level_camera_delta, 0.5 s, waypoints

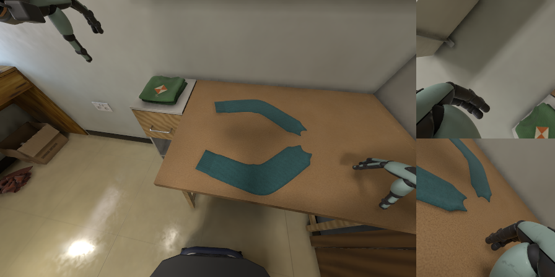R 414 364 125, 0 100 0, 5 0 100, 81, tips 13 -10 103, 18 89 104, 3 90 105. L -267 111 372, 6 91 41, -11 41 -90, 67, tips 13 4 105, 18 -75 105, 3 -75 105. Base. Head 3 34. Camera 1206, -1 79 61, 100 2 0

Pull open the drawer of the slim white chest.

R500500500 L487613521514502498487t500490500i500504500m500505500 B500500500 E499500
